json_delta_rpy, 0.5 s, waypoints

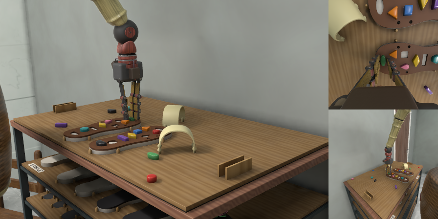R 558 -196 50, 0 0 -100, -99 12 0, 23. Base. Camera -279 -1153 369, 71 67 -24, 68 -73 -3

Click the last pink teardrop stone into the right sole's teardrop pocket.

{"arm": {"position": {"x": 18.5, "y": 18.1, "z": 26.8}, "rotation": {"roll": 0.2, "pitch": -0.3, "yaw": -2.3}, "grip": 0.24}, "base": {"forward": 0.1, "left": 0.1, "turn_left": 0.0}}
